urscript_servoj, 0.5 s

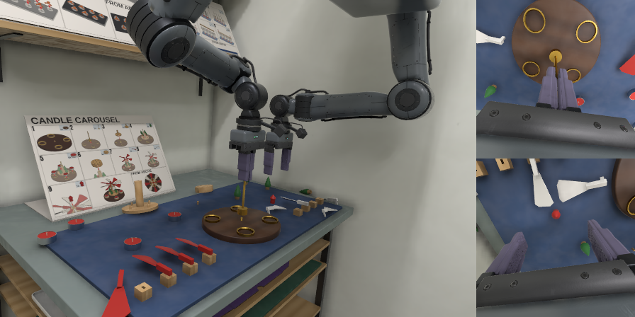R joints -19 1 -2 108 -6 -89 8, 320 -229 981, 0 0 -100, 0 100 0, 94. L joints 41 13 -86 93 -84 -48 167, 275 3 1002, 0 0 -100, -2 100 0, 5. Torso joints 717. Base. Camera -207 644 1203, 61 -77 -19, -77 -63 7
servoj([-0.3304, 0.0106, -0.0276, 1.8793, -0.1104, -1.5462, 0.1377]) # right
rq_move(0) # right
servoj([0.7199, 0.2228, -1.4980, 1.6308, -1.4607, -0.8344, 2.9140]) # left
rq_move(241) # left
set_torso([0.717])
set_base([0.000, 0.000, 0.0000])

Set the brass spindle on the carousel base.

servoj([-0.3300, 0.0104, -0.0273, 1.8777, -0.1105, -1.5454, 0.1375]) # right
servoj([0.7471, 0.2241, -1.5460, 1.6171, -1.4070, -0.8068, 2.8997]) # left
rq_move(255) # left
set_base([0.000, 0.000, -0.0001])
